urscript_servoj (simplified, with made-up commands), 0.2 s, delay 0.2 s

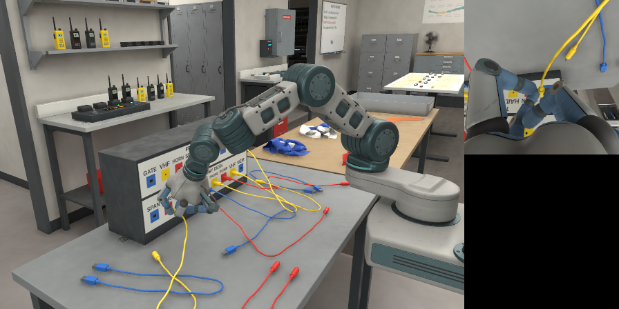R joints 13 -72 45 78 38 38 -3, 627 308 111, 51 -10 -86, 73 58 37, 23, tips 0 -25 127, -23 0 99, 0 18 156, -18 0 156. Torso joints 585. Base. Camera -8 963 571, 54 -78 -31, -83 -56 -2
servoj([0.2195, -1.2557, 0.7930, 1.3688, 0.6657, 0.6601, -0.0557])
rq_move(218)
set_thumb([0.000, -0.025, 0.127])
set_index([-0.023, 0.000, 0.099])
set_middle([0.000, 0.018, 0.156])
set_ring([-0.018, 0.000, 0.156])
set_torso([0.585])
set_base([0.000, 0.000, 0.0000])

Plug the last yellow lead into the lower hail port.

servoj([0.4929, -1.3965, 0.5555, 1.6416, 0.5127, 0.5443, -0.1925])
rq_move(242)
set_index([-0.023, 0.000, 0.098])
set_middle([0.000, -0.002, 0.145])
set_ring([0.002, 0.000, 0.145])
set_base([0.000, 0.000, -0.0001])
